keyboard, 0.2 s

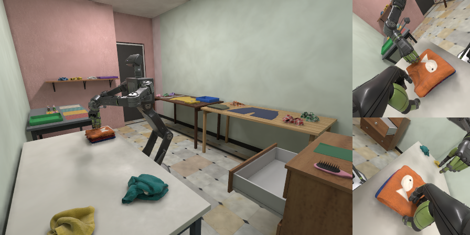R -737 499 1520, -5 100 -7, 59 -3 -81, 41, tips 15 18 124, 21 73 124, 4 74 125, -12 69 122, -28 72 109. L -656 406 1330, -7 99 -7, 59 -1 -81, 28, tips 15 -17 124, 15 -77 125, 7 -43 75, -10 -40 66, -21 -39 60. Base. Camera 1370, -1 27 96, 100 2 0

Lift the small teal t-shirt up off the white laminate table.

R> a8 r31 w1 e3 x8 thumb 0 5 0 index 0 -4 1 middle 0 -3 0 L> x1
